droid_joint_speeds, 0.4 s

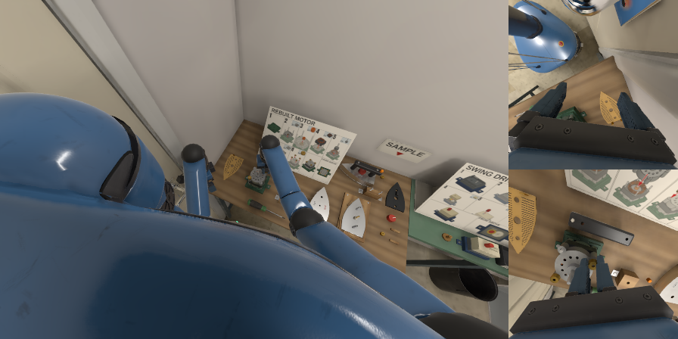R joints -42 30 62 0 -92 -168, 474 138 113, 0 0 -100, 49 -87 0, 16. L joints 32 -14 125 0 -111 -70, 299 351 157, 1 0 -100, 61 79 0, 94. Torso joints 817. Base. Camera 88 27 903, 41 19 -89, 42 -91 0

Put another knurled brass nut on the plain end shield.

[0.00, 0.00, -0.06, 0.00, 0.05, 0.00, 0.92, 0.00, 0.00, 0.00, 0.00, 0.00, 0.00, 0.00, 0.000, 0.000, 0.000, 0.000]
